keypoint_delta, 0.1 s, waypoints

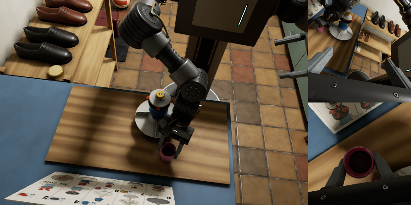R 89 845 344, -23 86 -46, -89 0 45, 54. L 428 561 546, -86 49 14, 4 -22 97, 110. Base. Camera 1743, 4 84 55, 100 -5 0

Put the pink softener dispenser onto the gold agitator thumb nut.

R499457501491501504509501496 L500500500 B501500500
